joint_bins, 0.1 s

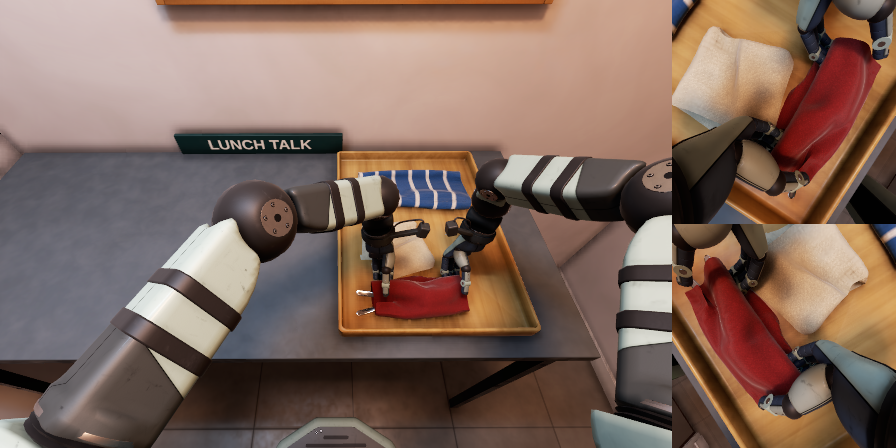R joints 108 29 35 81 53 -40 -49, 425 -256 41, -81 0 -59, 58 21 -79, 40, tips 13 12 105, 18 65 106, 3 64 105, -11 66 103. L joints 99 -21 42 52 41 -53 -8, 422 -108 40, -80 -1 -59, -58 20 79, 41, tips 12 -12 104, 18 -67 105, 3 -64 105, -11 -65 103. Torso joints 774. Base. Head 0 53. Camera 126 -1 651, 61 0 -79, 0 -100 0

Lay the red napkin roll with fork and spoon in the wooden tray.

129 125 127 122 129 123 126 149 128 128 128 128 128 128 128 130 128 128 128 128 129 126 126 124 127 125 127 151 128 128 128 128 128 128 128 128 128 129 127 128 128 128 128 128 128 128
